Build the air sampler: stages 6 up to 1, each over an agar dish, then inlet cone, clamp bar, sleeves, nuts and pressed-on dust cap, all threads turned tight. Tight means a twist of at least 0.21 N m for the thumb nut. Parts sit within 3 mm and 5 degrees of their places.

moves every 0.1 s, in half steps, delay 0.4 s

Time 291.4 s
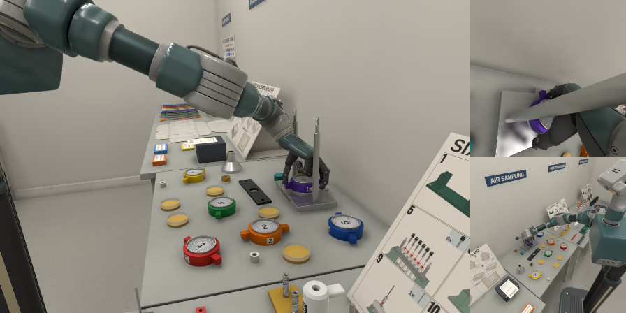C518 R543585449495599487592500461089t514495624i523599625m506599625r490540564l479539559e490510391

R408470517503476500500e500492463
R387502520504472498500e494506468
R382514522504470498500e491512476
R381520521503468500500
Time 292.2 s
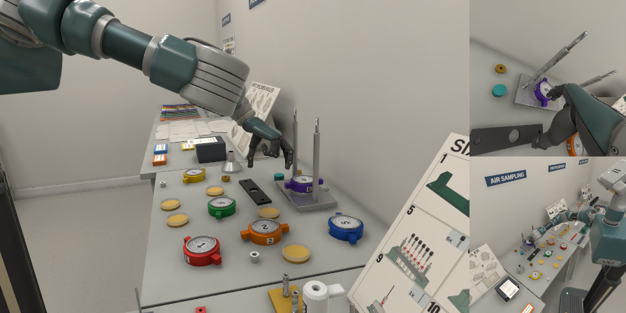C518 R516572454499600491599499484089t515495624i523599625m506599625r490540566l479539560e490507380

R412518516502476501500e492516512
R434512511502482501500
R455508509502488501500
R473504503500494500500
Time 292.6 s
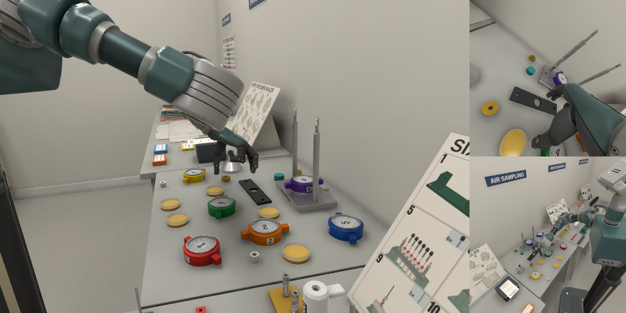C518 R491576458501600492600499507089t515495624i523599625m506599625r490540566l479539560e488513380

hold
R497500500
R499500502
Rt500502500i500499500m500499500
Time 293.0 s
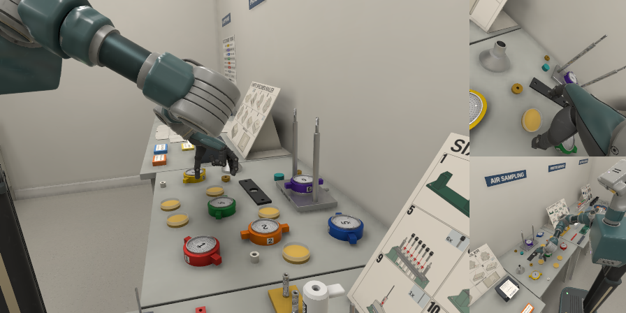C518 R479579460502600494598500519089t515495624i523599625m506599625r490540566l479539560e486516382

R497504500t500506500i500495500m500495500
R497514500t500506500
R496522502499498502500t500506500i500495500m500495500
R496524502t500505500i500495500m501495500
R497526500500500500500t500502500i500499500m501499500
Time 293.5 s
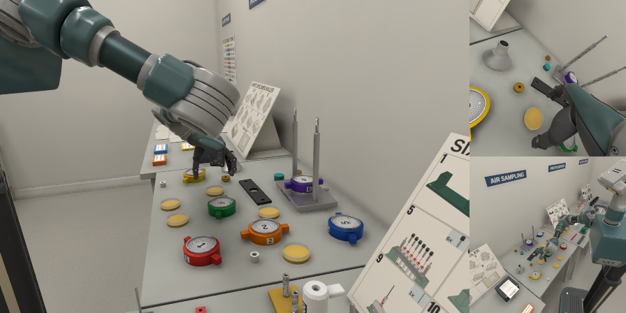C518 R478579460502600493598499520088t515496624i523598625m506599625r490540566l479539560e486517383

R497526500t500508500i500497500m500496500r500500499l500500499
R499524502t500501500r500501500l500499500
R499524502t500506500i500497500r500500499
R497522500t500497500i500499500m500499500r500500501
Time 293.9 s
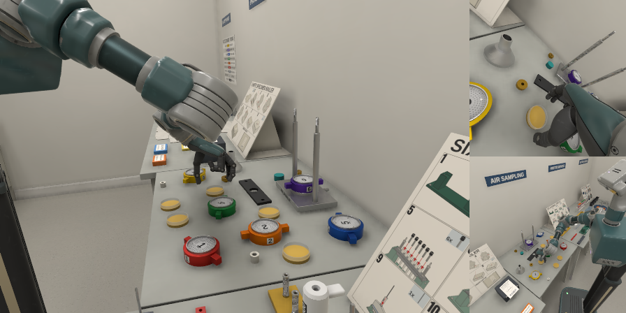C518 R478584460501600493598500520074t515503624i523591625m506592625r490540566l479539560e485518383

R497520500
R497512500
Re503496503
hold
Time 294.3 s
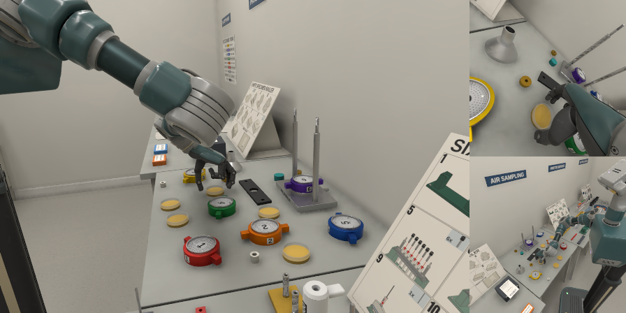C518 R478589460501600493598500520067t515507624i523589625m506589625r490540566l479539560e483520383

hold
R497494500t500504500i500496500m500497500
R497490500t500510500i500491500m500491500
R499490502t500513500i500488500m500488500
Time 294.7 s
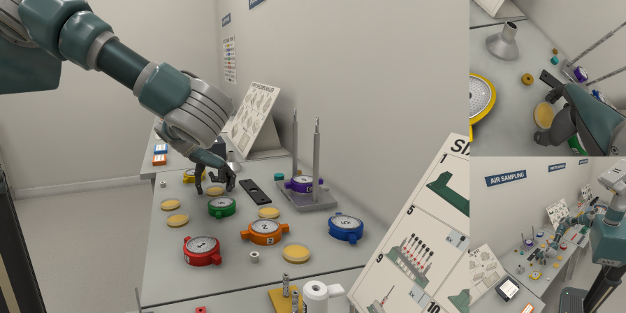C518 R478591460501600493598500520070t515504624i523589625m506589625r490540566l479539560e483521384

Rt500502500i500499500m500499500
Rt500506500i500498500m500498500r500500498l500501499
Rt500510499i500496500m500497499r500500497l501500497
Rt500514499i500492500m500493499r500500497l501501497
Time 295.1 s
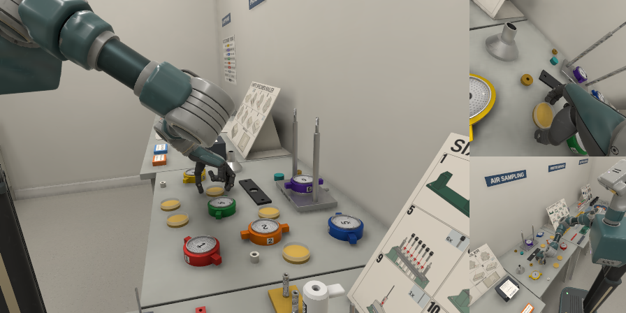C518 R478590460501600493598500520059t515510624i523583625m506584625r490540566l479539560e483521384

R497496500r500500497
R500482500t501512498i499492499m500492499r500500497l501501497
R504464498t501513498r500500497
R525444496r500500497
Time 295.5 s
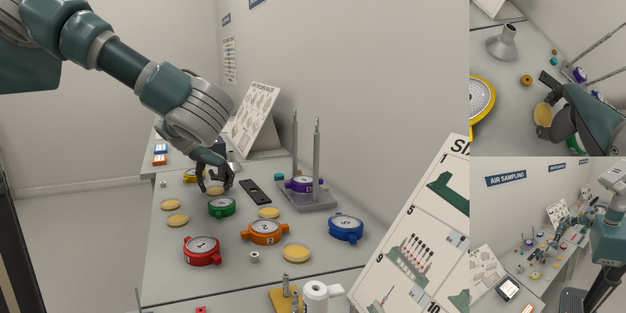C518 R478590460501600493598500520050t515516624i524580626m506581625r490540564l479539558e483520384

R550432491r500500497l500500498
R580440485e526444461
R599458481r500501497l500500498e521444458
R609472479e514452459
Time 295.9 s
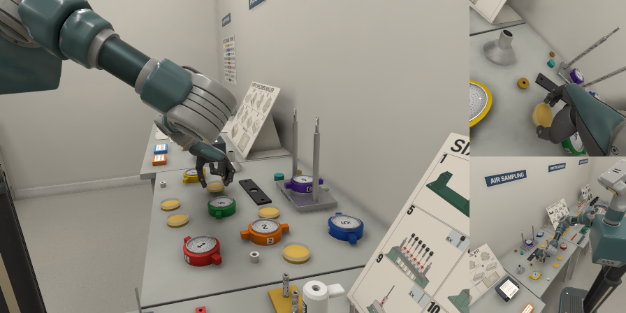C518 R479585460501600493598500520048t515516624i524579625m506580625r490540561l479540555e484519383

R610476477e509460463
R610476477t502513498r500501499l500501499e508464470
R611476480
R608476480
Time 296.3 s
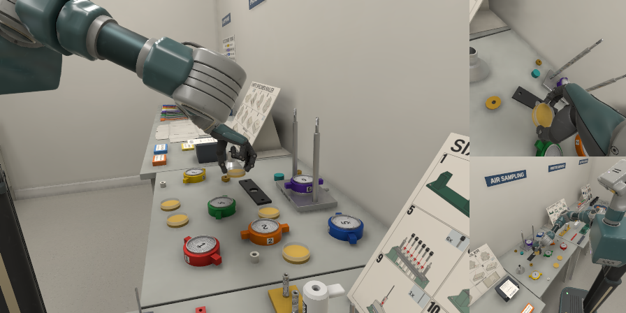C518 R498574457501600493598500520048t515516624i524579625m506580625r490540558l479540553e489509376

R604480479r499501499l500501499
R591488481501500498500
R570500487
R542510492
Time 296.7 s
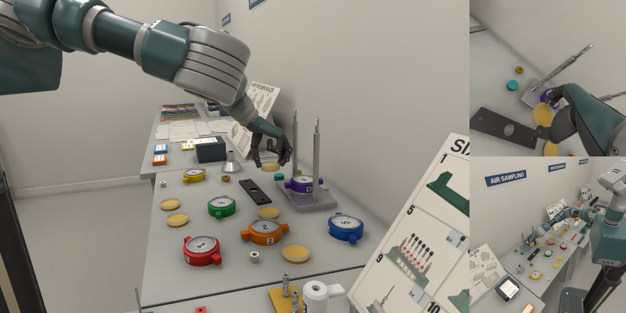C518 R522570452501600493598500520048t516516624i523579625m506579625r490541557l479541551e491501370

R520516496
R504512498
hold
hold
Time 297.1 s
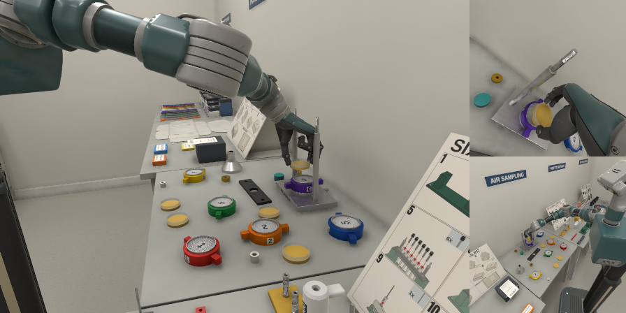C518 R541568449501600493598500520048t516516624i523579625m506579625r490542556l478542551e491498369

R497510500
R497522500t500514498m500494499r500501500e499504504
R496526502e501504508
R496522502
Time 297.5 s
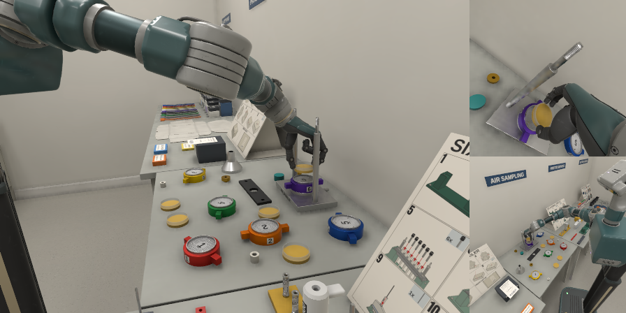C518 R542571449501600493598500520048t516516624i523579625m506579625r490542556l478542551e491499370

R497520500
R497516500
R497510500
R497506500
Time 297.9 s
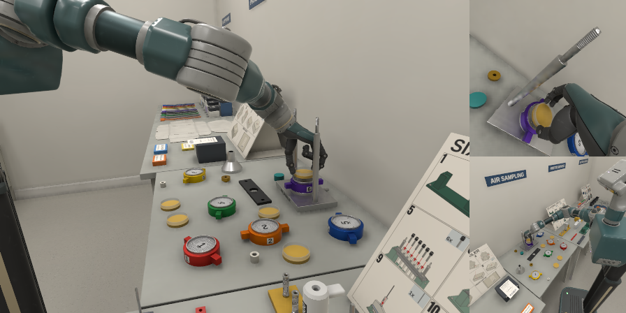C518 R542575449502600493598500520048t515516624i523579625m506579625r490543556l478542551e491500371

hold
hold
R498502499t500510499i500495499m500495499
R498500499t500503500i500498500m500498500
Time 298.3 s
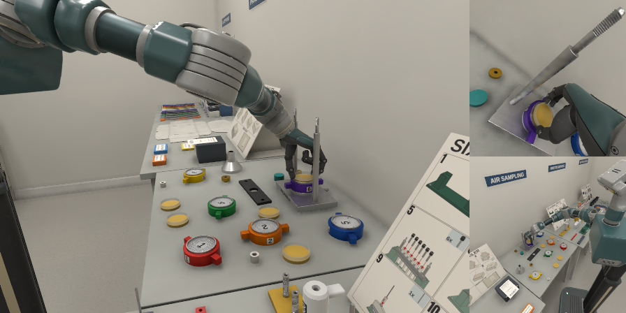C518 R542578449502600493598500520048t515516624i523579625m506579625r490543556l478542551e491502372

Rt500499500i500501500m500501500
R497498500t500499500i500502500m500502500
R496482499t500499500i500502500m500502500
R491464498t500498500i500503500m500503500
R468448494t500494500i500505500m500505500r500499501l500499501
R440444487500498500500t500489500i500510500m500510500r500498504
R419464468500496500500t500485500i500514500m500515500r500499504l501498505
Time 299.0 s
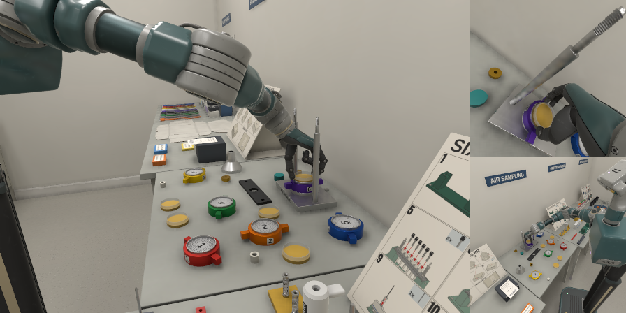C518 R542578449502600493598500520051t515514624i524579625m506580625r490543556l478542551e491502372

R412490449497492500500t500483500i500514501m500517500r500499507l501499504
R433508422496482499500t500486499i500512500m500513500l501498504e472470420
R462514400496474499500r500499505l500499505
R497518391497466500500i500503499r500500502
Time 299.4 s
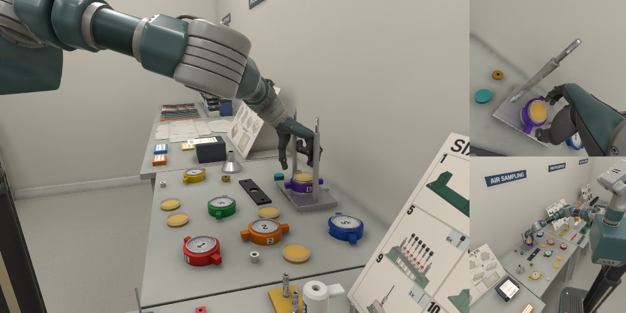C518 R536569447502600493598500521062t515508625i524586625m506586625r490542557l478541551e491498366

R526522395496462499500r500500502
R555524410496458499500
R575524427496458499500
R582520446497462500500i500503499
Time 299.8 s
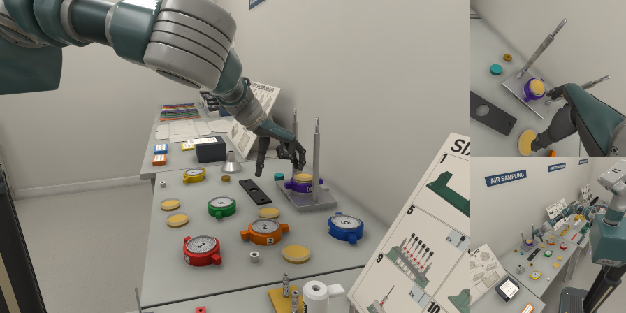C518 R523569431504600492595499532096t515491624i524602626m506603625r490540564l479539557e485492349

R575516460498466499500e512494513
R566514467500468497500
R556510469500474497500
R547510474500478497500
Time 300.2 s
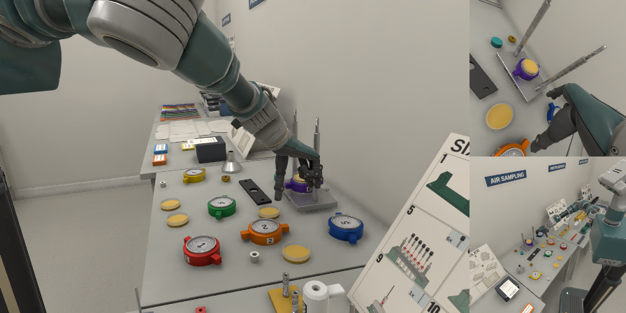C518 R534574412507599490581500559096t515490624i524601626m506604625r490540566l478539559e478485337

R536508481498482499500
R525506487498486499500
R512502495
hold
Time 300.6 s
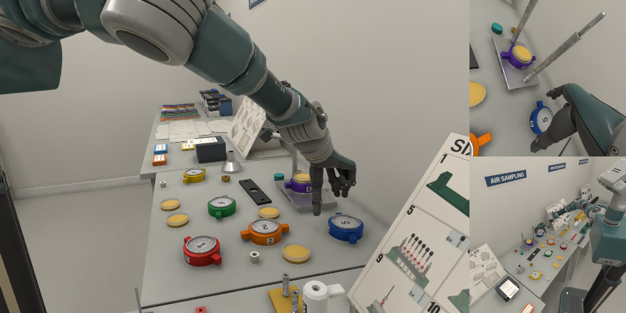C518 R549578404509599491566500575096t515490624i524602626m506604625r490540566l478539559e480484340

hold
hold
hold
hold
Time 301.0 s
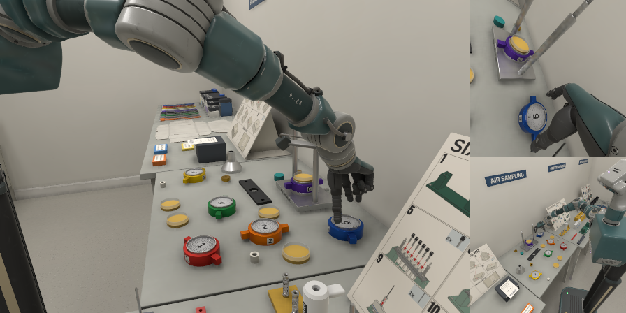C518 R556580400511599492558500581096t515490624i524602626m506604625r490540566l478539559e482486343

R495496503
hold
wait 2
R493512502500498500500t500505501i500498500m500496500
R493530502i500498500
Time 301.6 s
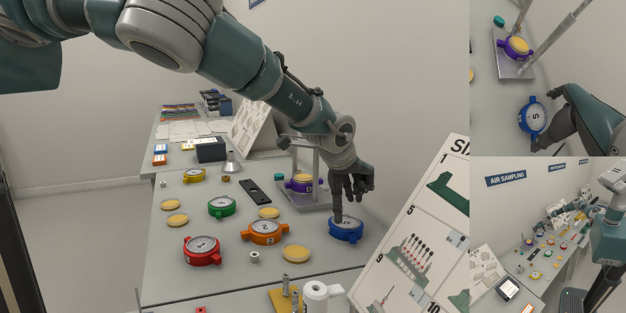C518 R556580400511599492558500581096t515490624i524602626m506604625r490540566l478539559e482486343

R495542503m500495500
R496542502m500498500
R495534503
R496522502
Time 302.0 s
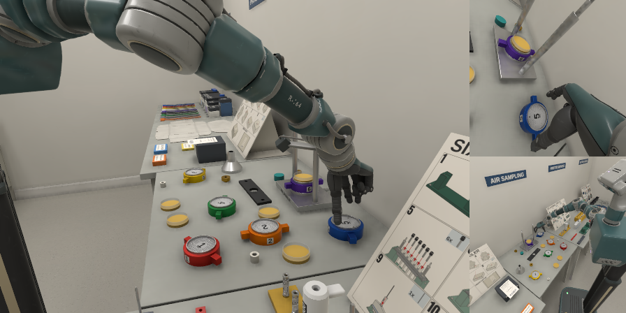C518 R556582400511599492557500582093t515492624i523599626m506602625r490540566l478539559e482487344

R497508503t500503500i500507498m500498500
Rt500508501i500505499m500496500r500500498l501501498
Rt500499500i500503498m501500500r500499500l501500500
Rm500501500
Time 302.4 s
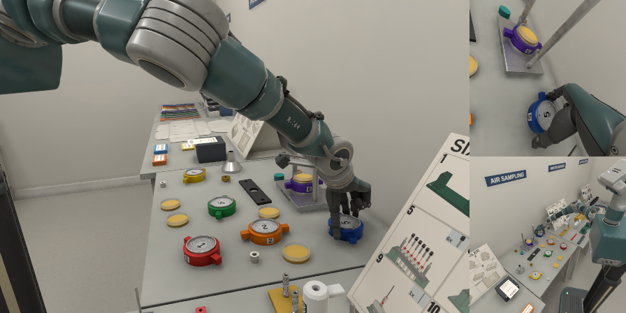C518 R555590401511599492557500582087t515495625i523595627m506599625r490540566l478539559e483492347

Rr500500501l500500501
Rm500501500
hold
R497496500
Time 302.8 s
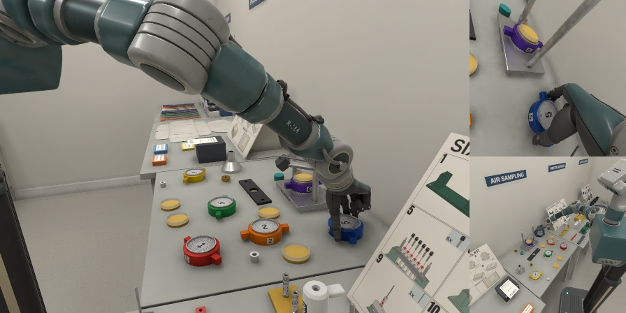C518 R556591401511599492557500582085t515498625i523598626m506597625r490540565l479539559e483493347

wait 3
Rt500505500i500494500m500495500
Rt500510500i500488500m500489500
Rt500511500i501488500m500488500
Rt500510500i501495500m500494500
Rt500498500i500501500m500499500
Rt500506500i499496500m500497499r500500499
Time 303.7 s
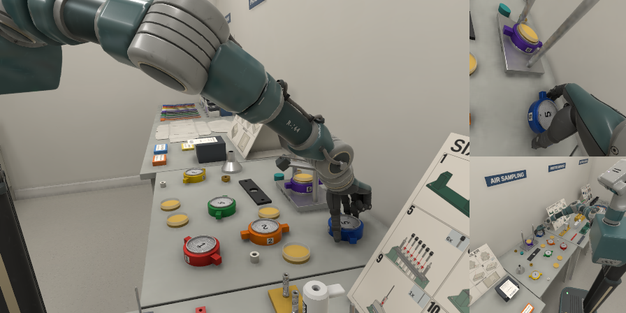C518 R556591401511599492557500582088t515495625i523598625m506598625r490540566l479539559e483493347

Rt501514500i499491500m500493499r500500497l500500497
Rt501521500i499488500m500490499l501500497
Rr500500497
Rt501521499i499488500m500489499r500500497l501501498
R496496502l501500498
Rt500521499r500500497l500500498
